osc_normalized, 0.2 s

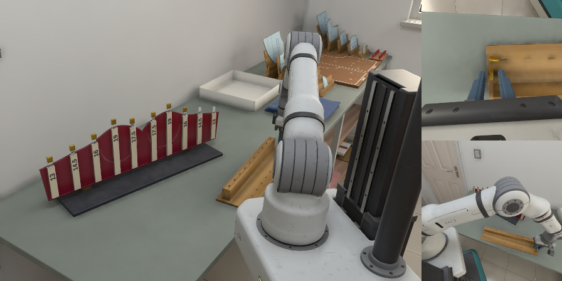R -201 -621 33, 1 -1 -100, 63 78 0, 22. Base. Camera 461 682 768, -25 -85 -46, -97 26 4

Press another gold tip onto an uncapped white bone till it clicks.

[0.001, 0.002, -0.025, 0.000, 0.000, 0.000, 0.59, 0.000, 0.000, 0.000]
